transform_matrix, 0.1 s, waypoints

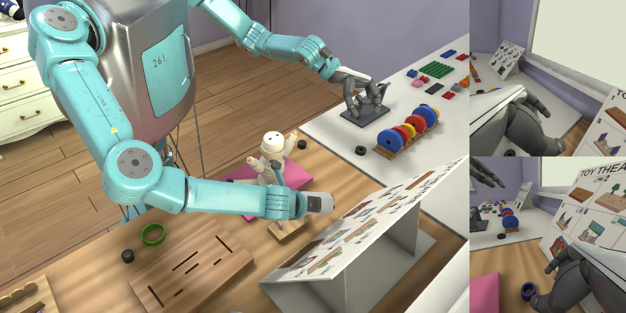R 582 -106 796, -16 59 -79, 97 26 0, 28, tips 16 17 124, 15 76 126, 6 43 74. L 652 117 951, 47 -67 -57, -82 -57 0, 28, tips 15 -17 125, 15 -76 125, 6 -43 75. Base. Camera 612 -671 1460, -29 67 -68, 92 38 -2
right matrix: -0.203 0.967 -0.157 0.582 0.762 0.256 0.595 -0.106 0.615 0.001 -0.789 0.796; gripper: 0.028; thumb: 0.016 0.017 0.124; index: 0.015 0.076 0.126; middle: 0.006 0.043 0.074
left matrix: 0.328 -0.822 0.466 0.652 -0.472 -0.570 -0.673 0.117 0.818 0.001 -0.575 0.951; gripper: 0.028; thumb: 0.015 -0.017 0.125; index: 0.015 -0.076 0.125; middle: 0.006 -0.043 0.075
base: 0.000 0.000 0.000

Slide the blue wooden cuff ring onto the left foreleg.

right matrix: -0.190 0.971 -0.148 0.582 0.763 0.241 0.600 -0.106 0.618 0.001 -0.786 0.796; gripper: 0.029; thumb: 0.016 0.017 0.125; index: 0.016 0.077 0.125; middle: 0.006 0.044 0.075
left matrix: 0.330 -0.822 0.465 0.652 -0.473 -0.570 -0.672 0.117 0.817 0.001 -0.577 0.951; gripper: 0.029; thumb: 0.016 -0.016 0.125; index: 0.015 -0.077 0.125
